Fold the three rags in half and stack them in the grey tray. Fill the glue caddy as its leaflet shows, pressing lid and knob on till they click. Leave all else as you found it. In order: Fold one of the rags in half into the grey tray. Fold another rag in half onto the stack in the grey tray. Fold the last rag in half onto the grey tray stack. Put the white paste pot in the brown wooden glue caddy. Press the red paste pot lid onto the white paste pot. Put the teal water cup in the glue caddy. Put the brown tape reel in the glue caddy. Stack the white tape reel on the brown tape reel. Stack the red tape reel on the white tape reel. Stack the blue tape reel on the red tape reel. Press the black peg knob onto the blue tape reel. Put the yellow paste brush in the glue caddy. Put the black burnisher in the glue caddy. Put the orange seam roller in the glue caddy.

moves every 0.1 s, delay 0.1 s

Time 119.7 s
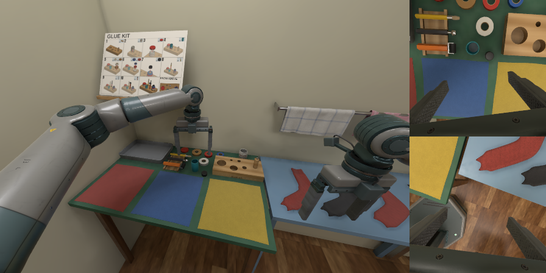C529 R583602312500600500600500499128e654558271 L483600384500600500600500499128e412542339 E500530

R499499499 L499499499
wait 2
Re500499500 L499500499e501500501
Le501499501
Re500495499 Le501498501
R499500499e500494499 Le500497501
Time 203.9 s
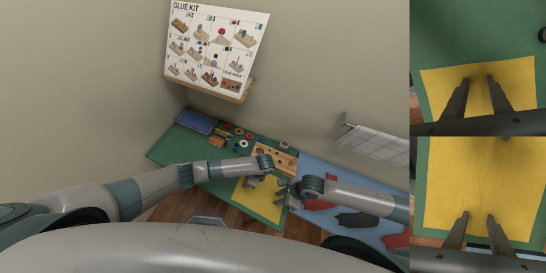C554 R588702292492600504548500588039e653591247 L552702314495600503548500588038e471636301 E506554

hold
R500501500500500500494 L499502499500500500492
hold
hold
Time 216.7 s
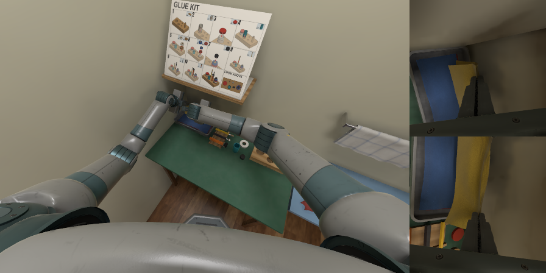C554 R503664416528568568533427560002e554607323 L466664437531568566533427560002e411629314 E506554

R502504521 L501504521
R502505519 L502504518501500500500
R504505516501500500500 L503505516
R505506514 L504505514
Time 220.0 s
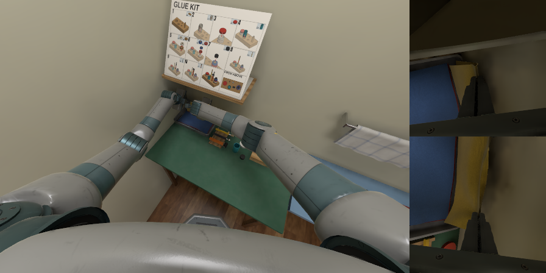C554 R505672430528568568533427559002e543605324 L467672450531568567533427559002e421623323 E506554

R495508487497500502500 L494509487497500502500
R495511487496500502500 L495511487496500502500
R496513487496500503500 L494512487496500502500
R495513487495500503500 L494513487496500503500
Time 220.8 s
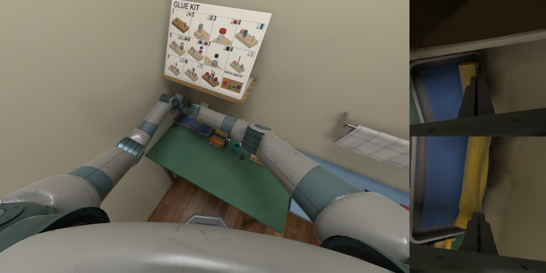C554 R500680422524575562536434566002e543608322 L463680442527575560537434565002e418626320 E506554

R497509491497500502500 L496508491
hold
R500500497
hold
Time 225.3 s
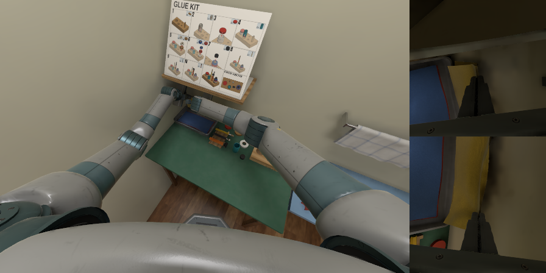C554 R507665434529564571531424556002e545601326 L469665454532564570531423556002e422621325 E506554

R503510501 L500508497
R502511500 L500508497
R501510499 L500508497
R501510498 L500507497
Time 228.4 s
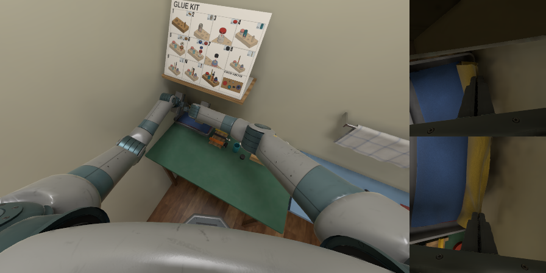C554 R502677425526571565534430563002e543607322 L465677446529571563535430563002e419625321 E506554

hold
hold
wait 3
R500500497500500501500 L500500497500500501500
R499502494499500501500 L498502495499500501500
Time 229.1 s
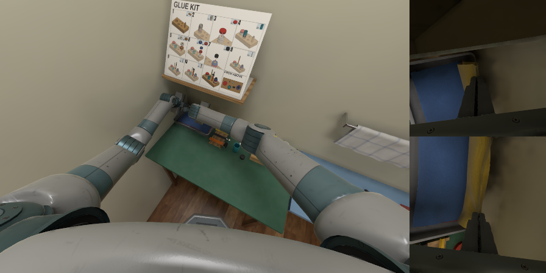C554 R502677425526572565534430563002e543607322 L465677446529572563535431563002e419624321 E506554

R497504491498500502500 L497505492498500502500
R496506489497500502500 L495507489497500502500
R495507488496501502500 L495509488496500502500
R495507487495501502500 L494509487495500502500
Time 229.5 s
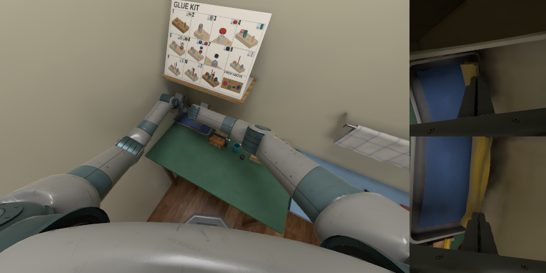C554 R500679422524574563536433565002e544608322 L463679443528574561536433565002e418625321 E506554

R495507487495500502500 L495509487495500503500
R495507487496500503500 L494509487496500503500
R495508487496500503500 L495510488496500503500
R495509487496500503500 L495510488496500502500
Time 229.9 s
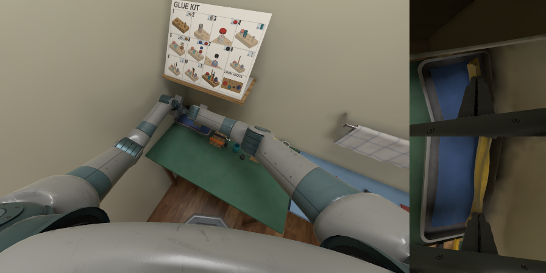C554 R498682418523578559538437568002e543609321 L461683439526578557538438568002e417626320 E506554

R496510488495500502500 L495510489495500502500
R495511488495500502500 L495510488495499503500
R495510488495500502500 L495510489495500503500
R495510488496500503500e496500500 L495510489496500503500
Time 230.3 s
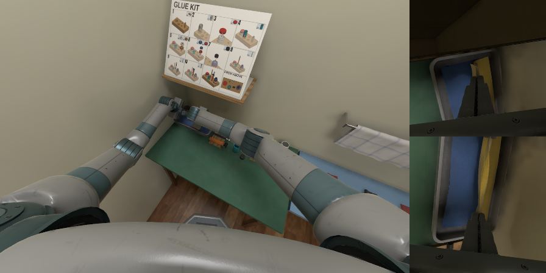C554 R496686415520581554539442572002e543611320 L459687436523582553539443572002e416626319 E506554

R496510488496500503500 L495510489496500503500
R496510489496500503500 L495511488496500503500
R496510489495500503500 L495510489496500503500
R496509489496500502500 L495509489496500502500
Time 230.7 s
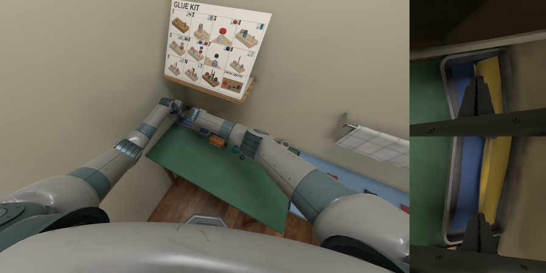C554 R494690411518585550541447574002e542611320 L457691432521585549541447574002e416627319 E506554

R496508490497500502500 L496506490497500502500
R497507491498500501500 L496505491497500501500
R497506492498500501500 L497504492498500501500
R498505492498500501500 L497504492498500501500
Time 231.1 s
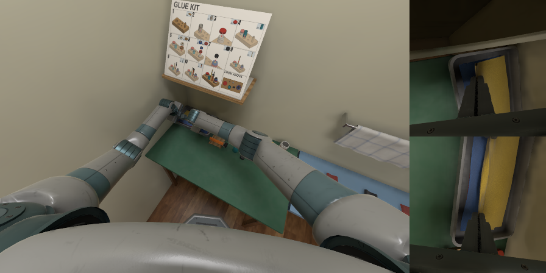C554 R493693408516587547542451576002e542613319 L456694429519587545542451576002e415627318 E506554

R498504493498500501500 L497503493
R499503494 L498501494499500501500
L499500496
hold
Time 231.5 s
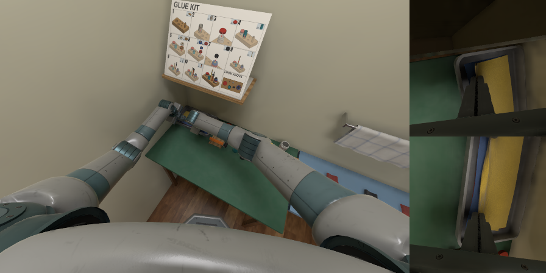C554 R492695407515588545543453577002e541613318 L455695427519588544543453577002e415628317 E506554

hold
hold
R501499499500500500512 L501498499500500500512
hold
hold
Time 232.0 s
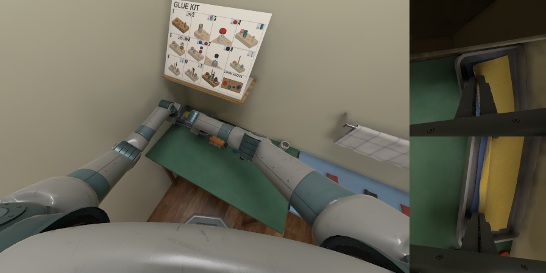C554 R492695406515588545543453577010e541614318 L455696427519588544543453577014e414628317 E506554

hold
R501496498 L500496498
R500493496 L499493496
R499490495 L498490494
R498488494 L498488493
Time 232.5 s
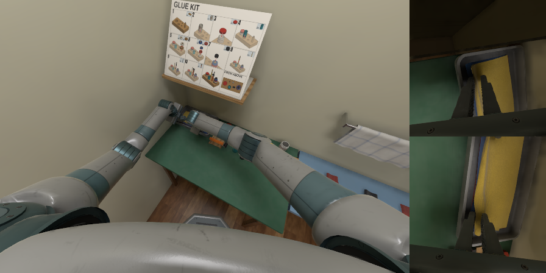C554 R492695406515588545543453577014e541614318 L455695427519588544543453577014e414628317 E506554

R498488494 L498487493
R498488494 L498488493
R498486493 L497486492499500501500
R497482491499500501500 L496483491
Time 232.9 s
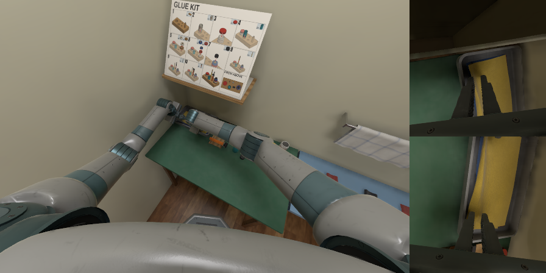C554 R491692405515588545543453577014e543614319 L454691425519588544543453577014e411628315 E506554

R496479490498500501500 L496479490498500501500
R496477489497500502500 L496477489498500501500e489494503
R496481490 L496480490498500501500
R498488493
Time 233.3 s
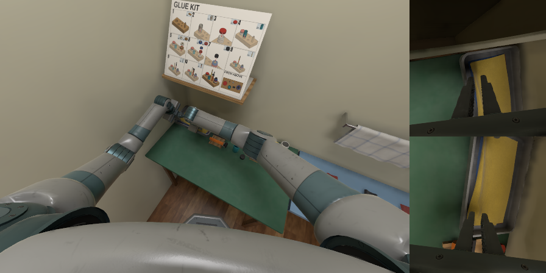C554 R489685402514589544543455578014e546613319 L452685422518589542543455578014e408628315 E506554

L500494496499500501500
hold
hold
L501499499
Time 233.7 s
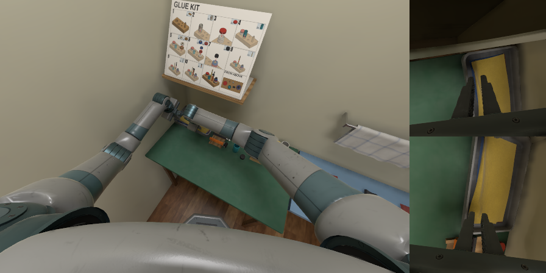C554 R488682400513589543543456579014e547612320 L451682421516590541544456579014e406627315 E506554

hold
hold
R500499499
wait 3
R506496492499502500504 L502496497500501499507
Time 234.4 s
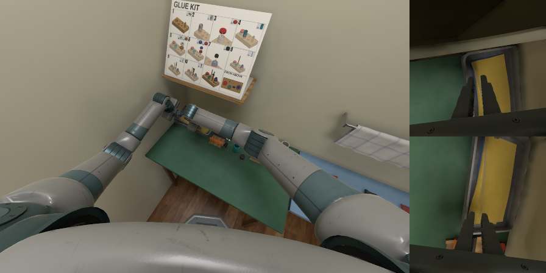C554 R488682400513589543543456579014e547612320 L451682421516590541544456579014e406627315 E506554

R512492483499504500512 L504494494499502499521
R521488472498507501500 L507490490498503499500
R527484463498508501508 L510487487497504499515
R531482458498509501500e536509493 L512485485497505498500
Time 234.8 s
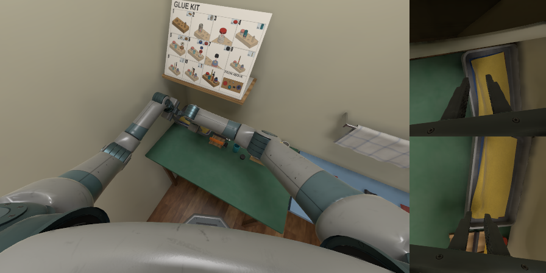C554 R491680396515590541546457577026e551614319 L452681419518590540545457578035e406627315 E506554

R532481456498510501507e535509492 L511485485497505498514
R534483458498512501500e534509491 L511486485497505498500
R536484461498513502505 L511488486497505498513
R541486468499515504500 L512490487498504499500
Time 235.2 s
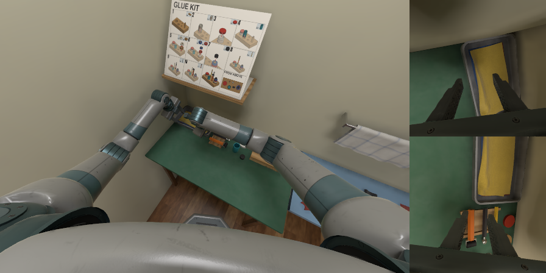C554 R501674382518591538556459572041e564617316 L455676415522591535548458577064e404626315 E506554

R545488473500517506505 L512491488499504500514
R548490476501518507500 L512492487499503500500
R550490478501519507505 L512493487499503500513
R550491479501519507500 L511493488499503500500
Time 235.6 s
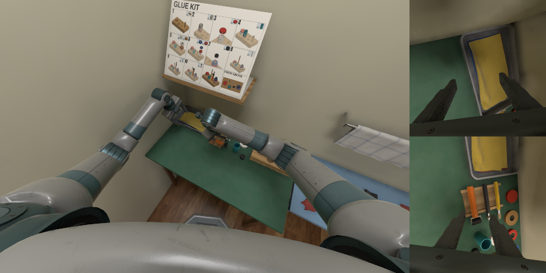C554 R516670372519592534571463560051e578621310 L459673411524591533552459576091e403626315 E506554

R550491479501519507505 L511493488499503501514
R549491480501519507500 L511493489499503501500
R549491480501519507503 L512493489499503501509
R548491481501519507500e536502474 L511493489
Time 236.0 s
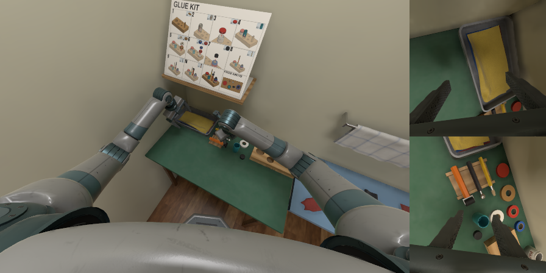C554 R533667365518593532585469542061e591625301 L463671407525592531554461574118e404627314 E506554

R546492483502519507500e534501475 L510494489499502500500
R544493487501519507500 L509495490500502500500
R541496491501520506500 L509496490500503500500
R539496494500520506500e523497483 L508497491500503500500
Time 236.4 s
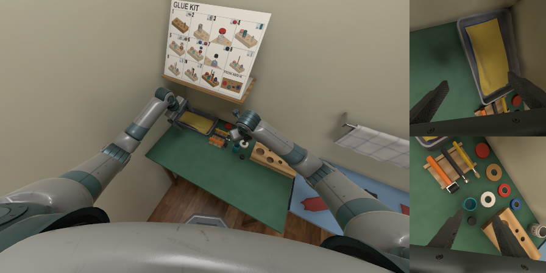C554 R548665360516594530595477521064e603626292 L466669404525592529556461573127e404627314 E506554

R538497495500520506500e527489487 L508497492500503500500
R538496496500519506500e528487488 L507496493
R539496496500519506500 L507496492501502500500
R538496495500519507500 L507496492501502500500
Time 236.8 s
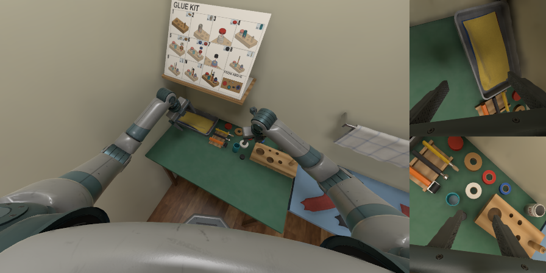C554 R562664358515595526599485498064e612624286 L469669401526592529559461571127e405628314 E506554

R538497495500519507500 L507496492500503501500
R538497495501519506500 L507496492
R537497496501519506500 L507497492500502500500
R532497496500516505500 L506497493501502500500
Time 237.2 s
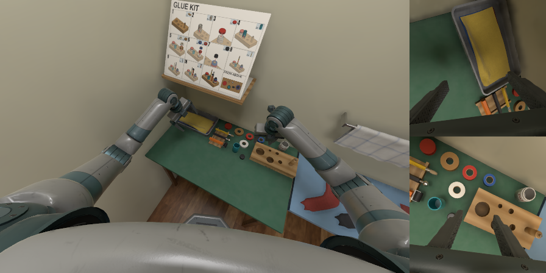C554 R575663357513596523597493476064e619623280 L471668399526592528561462569127e405628314 E506554

R524497497500513504500 L505498495
R514498497 L503498497
hold
hold
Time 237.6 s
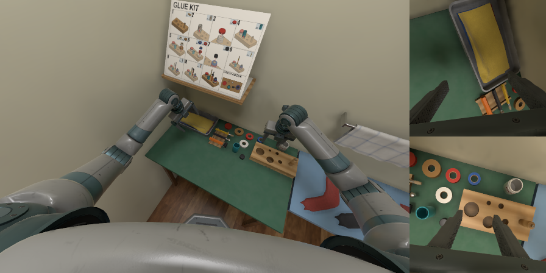C554 R584662356511597521592498460064e623622275 L473667397526592529562461568127e405629313 E506554

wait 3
R499499500 L499499499
R498499500 L498499499
hold
hold
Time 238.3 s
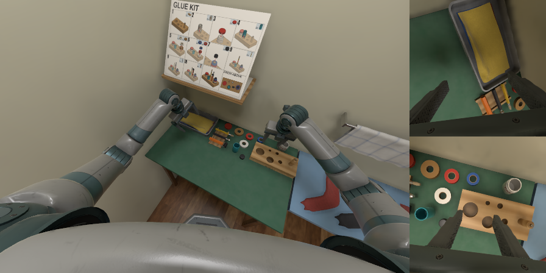C554 R584662356512597521591498459064e623622275 L473667397526592528562461568127e405629313 E506554

hold
hold
L500500499500501500500
L501500498500502500500
L502502495500504500500
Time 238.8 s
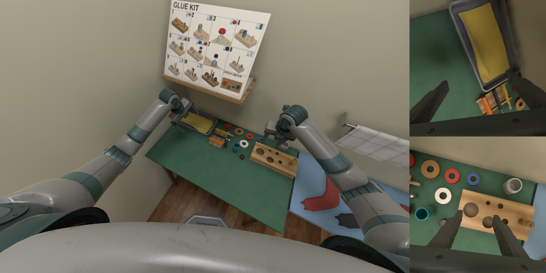C554 R584662356512597521591498459064e623622275 L473667397527592528563461568127e405629313 E506554

L505503491501507500500
L507506486502510500500e502508493
L510508481502513500500e503511489
L512509477503516500500e505514486
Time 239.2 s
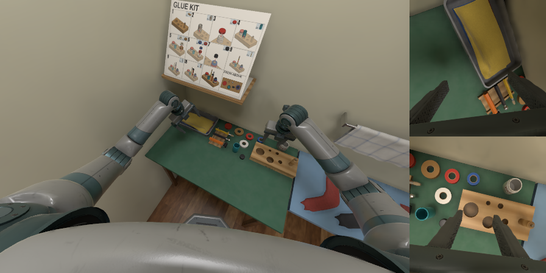C554 R584662356512597521591498460064e623622275 L475669394529592527568460561127e405630312 E506554

L514510474504519500500e504514484
L516512470505522500500e504516480
L517512467505525499500e504518478
L518512463506527499500e505519475
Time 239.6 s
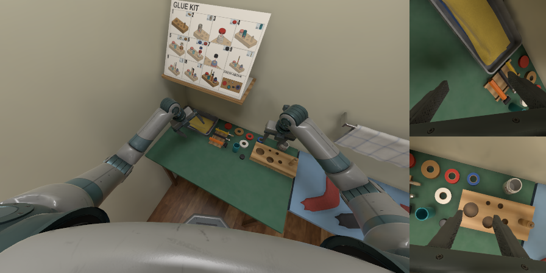C554 R584662356512597521591498459064e623622275 L480673385535591524580458542127e405635306 E506554

L519512460508528498500e505520472
L519511458509530498500e504520469
L519511456510531497500e504520467
L518509454512531497500e505520466
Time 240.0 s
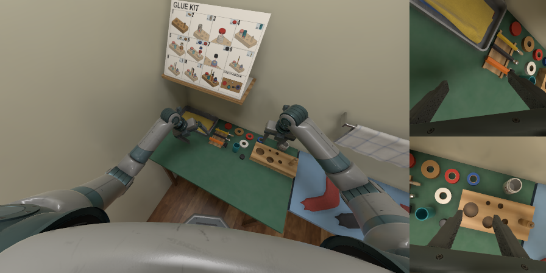C554 R584662356512597521591498460064e623622275 L486677372544588519588454509127e406642296 E506554

L518508453513531497500e505519463
L517506452514532496500e505518461
L516504452515531496500e505516460
L514502452516531495500e504515459
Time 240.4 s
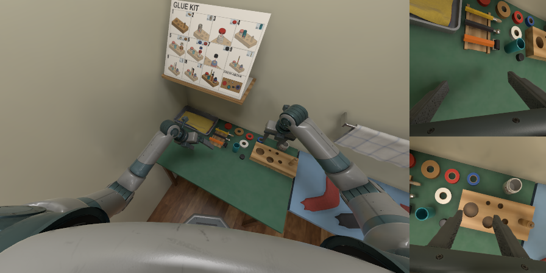C554 R584662356512597521591498459064e623622275 L492680356554583514582452469127e408649284 E506554

L513500453517530495500e504514459
L512498454518529495500e504512459
L510497455518527495500e503511459
L508496457518525495500e503509459
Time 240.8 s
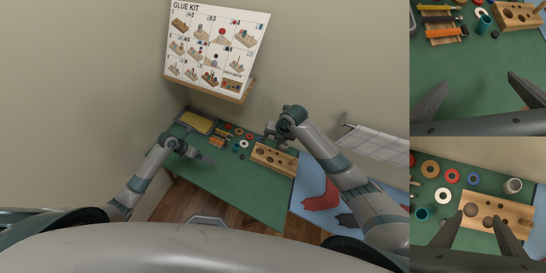C554 R584662356512597521591498460064e623622275 L497680340562578510562458433127e409654269 E506554

L507495460518523495500e503507461
L506493463518522495500e503505462
L505493465518520495500e503504465
L504493468517518496500e503503467
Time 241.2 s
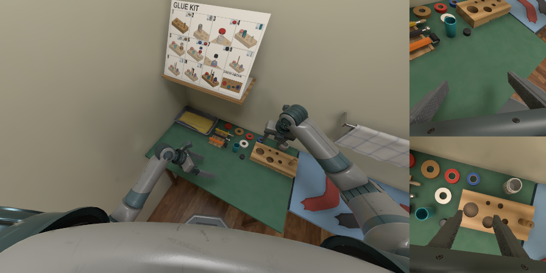C554 R584662356512597521591498459064e623622275 L500679327569572507538472412127e409656255 E506554

L503493471516516496500e502502470
L502492474514514497500e503501474
L501493478512512497500e502500477
L500494481510510498500e502500480
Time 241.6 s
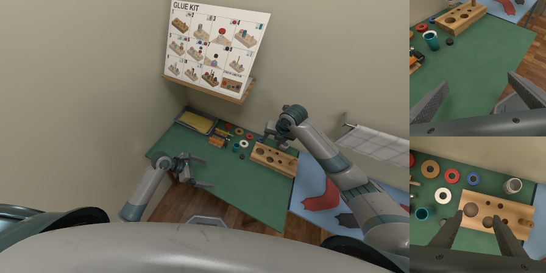C554 R584662356512597521591498460064e623622276 L501676317574567507520489403127e410657244 E506554

L500495485509508498500e501499484
L500496488507506498500e501500488
L500497492505504499500e501500492
L499498495
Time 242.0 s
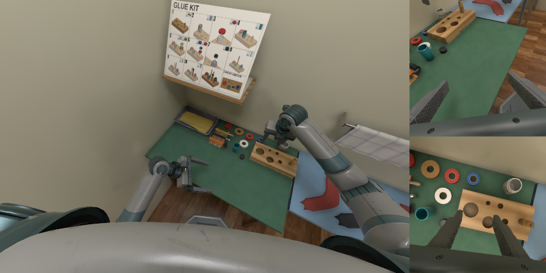C554 R584662356512597521591498460064e623622276 L501675313576565507510498401127e410657237 E506554

hold
hold
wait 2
R500499497
R500499496 B503501500
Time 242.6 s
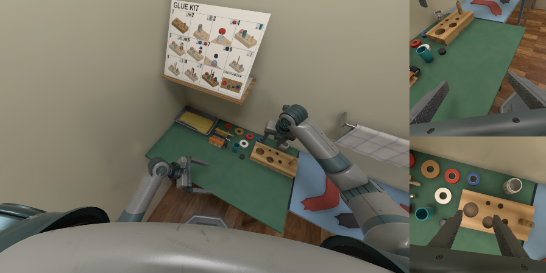C554 R584662356512597521591498460064e623622276 L501674312576565507509500400127e410657236 E506554

R501499493 B505502500
R501499492 B507503500
R502499490 B508504500
R503499487 B510505500
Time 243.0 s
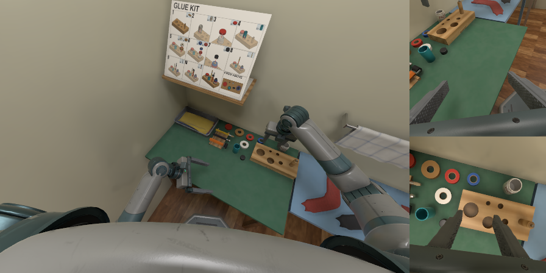C554 R585662355512597521591498460064e623622275 L501675312576565507509500400127e410657236 E506554

R504499485 B512505500
R505499484 B513505500
R505499483 B514506500
R505499481 B514507500
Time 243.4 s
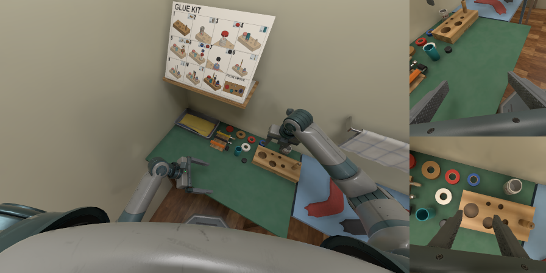C554 R586662350512597521591498460064e626622271 L501674312576565507509500400127e411657237 E506554

R505498480 B515507500
R505499480 L499499499 B515506500
R506499481 B515506500
R506499481 B514506500
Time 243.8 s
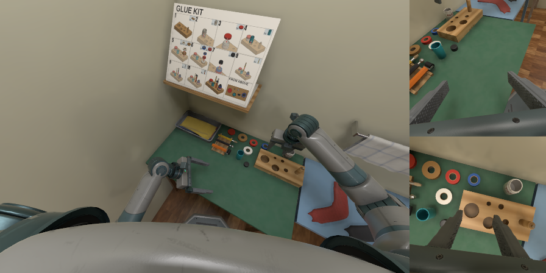C554 R588662343512597521591498460064e630621264 L501674312576565507509500400127e411657236 E506554

R505499482 B514506500
R504499483 B513506500
R504499484 B512505500
R503499486 B510505500
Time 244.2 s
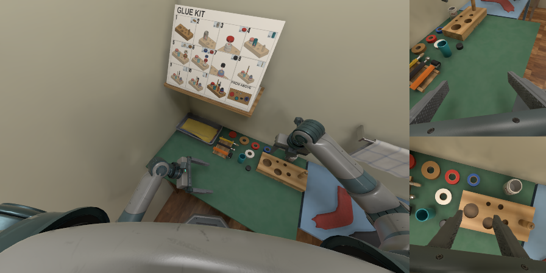C554 R590662338512597521591498459064e632620259 L501674312576565507509500400127e410657236 E506554

R503499488 B508504500
R502499490 B506503500
R501498492 B504502500
B503501500
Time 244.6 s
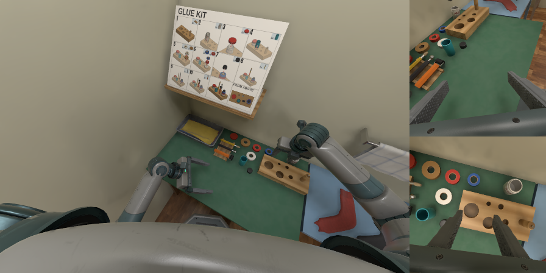C554 R591662334512597521591498460064e635619255 L501674312576565507509500400127e411657236 E506554

hold
hold
hold
hold
R505502501
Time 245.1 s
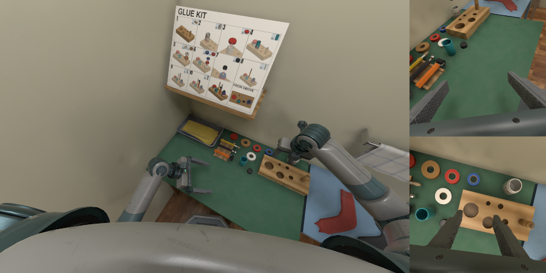C554 R592662333512597521591498460064e635619255 L501674312576565507509500400127e410657236 E506554

R513505504499501501500
R524510507498502502500
R532513509498503502503
R536516510497504502500
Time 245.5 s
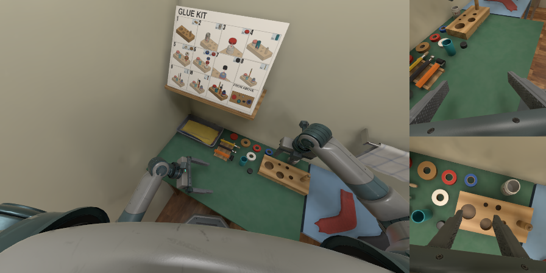C554 R596664334511597520591498459064e636618254 L501674312576565507509500400127e411657237 E506554

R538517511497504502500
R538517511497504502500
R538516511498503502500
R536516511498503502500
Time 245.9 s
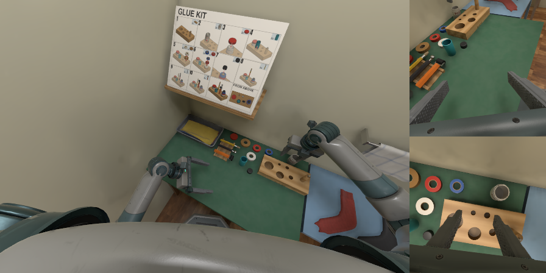C554 R608670338509598516589499455067e639615252 L501674312576565507509500400127e410657237 E506554

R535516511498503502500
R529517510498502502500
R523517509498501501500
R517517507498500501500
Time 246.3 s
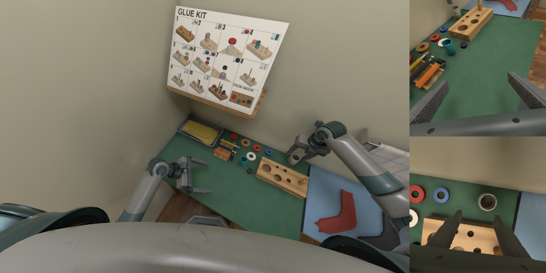C554 R621676342506599512588500452067e640613252 L501674312576565507509500400127e410657236 E506554

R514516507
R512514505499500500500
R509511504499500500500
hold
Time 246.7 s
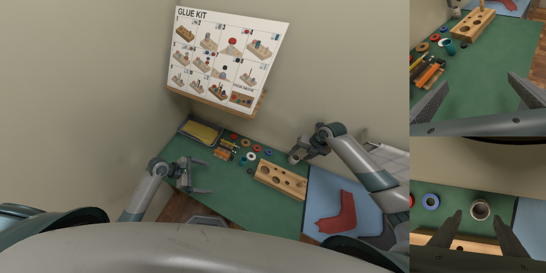C554 R626682345505599510588501452067e638614254 L501674312576565507509500400127e410657236 E506554

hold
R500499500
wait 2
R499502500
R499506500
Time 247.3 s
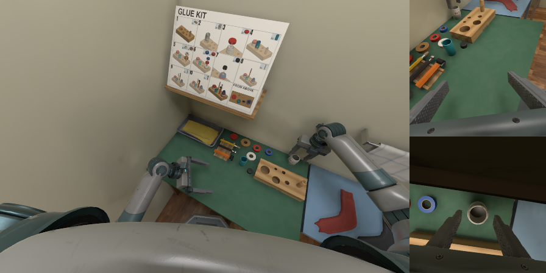C554 R628684345505599509588500452067e638615255 L501674312576565507509500400127e410657236 E506554

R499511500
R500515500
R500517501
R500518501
